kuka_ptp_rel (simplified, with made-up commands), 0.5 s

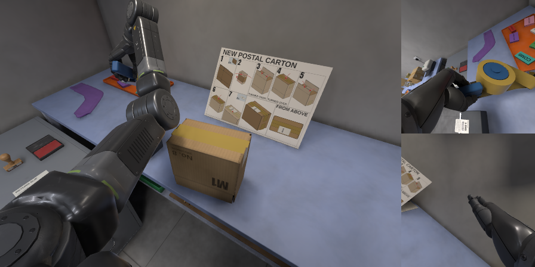R joints 87 75 -68 114 57 -41 39, 558 -296 1116, 56 15 -82, 79 21 58, 28, tips 55 104 75, 27 143 97, 4 151 105, -18 145 98, -41 125 83. L joints 80 21 32 52 -67 -104 52, 484 641 1043, 0 0 -100, 40 -92 0, 13, tips 24 -35 124, 20 -65 127, 5 -59 126, -12 -51 120, -28 -57 109. Torso joints 263. Base. Head 35 40. Camera 94 49 1358, 59 44 -68, 57 -82 -4

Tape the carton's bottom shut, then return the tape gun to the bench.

R: PTP_REL {A1 -0.10, A2 0.72, A3 -0.01, A4 0.14, A5 0.63, A6 0.62, A7 -0.58}
L: PTP_REL {A1 -0.28, A2 -0.40, A3 -0.19, A4 1.25, A5 -0.17, A6 -0.48, A7 -0.55}
L: GRIP(0.0)
SET_base({forward 41.2, left 103.0, turn_left -11.61})
